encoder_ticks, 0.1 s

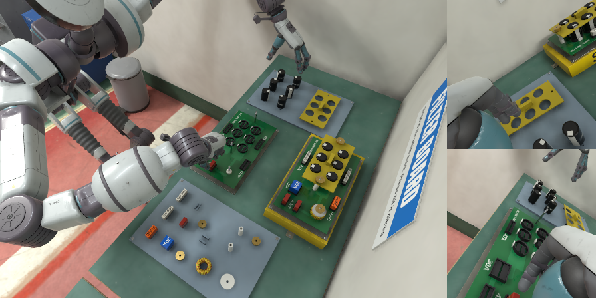R joints 117 42 -74 105 101 -66 -25, 702 -22 876, 0 1 -100, 9 100 1, 18, tips 20 30 152, 23 83 155, 9 56 80. L joints 19 110 19 108 90 -50 31, 722 487 973, 0 -1 -100, -100 0 0, 119, tips 21 14 152, 30 -130 154, 6 -130 154. Torso joints 268. Base. Camera 1031 -477 1721, -31 50 -81, 84 54 2
3377,2526,1204,3244,3192,1291,1762,18,20,30,152,23,83,155,9,56,80,2260,3304,2261,3280,3076,1475,2404,119,21,14,152,30,-130,154,6,-130,154,268,0,0,2048

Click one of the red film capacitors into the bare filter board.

3388,2565,1218,3232,3237,1264,1710,29,21,24,153,22,93,155,9,54,89,2259,3306,2262,3281,3076,1476,2406,119,21,14,152,30,-130,154,6,-130,154,268,0,0,2048
